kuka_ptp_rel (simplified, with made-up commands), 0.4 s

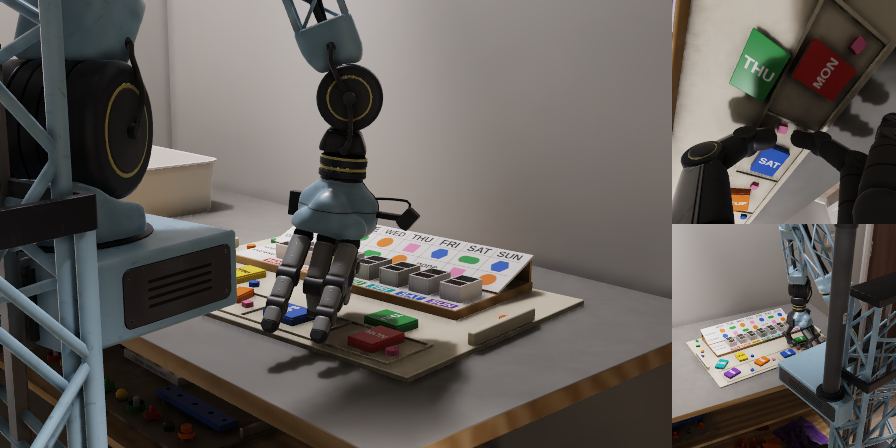R joints -24 27 -39 145 45 27 105, 400 -57 827, -9 6 -99, -94 -34 7, 16, tips 0 -21 158, 30 124 158, 0 18 160, -30 125 157. Torso joints 451. Camera -504 -773 1199, 77 60 -22, 61 -79 0

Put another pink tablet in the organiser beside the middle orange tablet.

PTP_REL {A1 1.40, A2 1.08, A3 1.63, A4 0.03, A5 2.07, A6 -0.98, A7 -1.37}
GRIP(16.0)
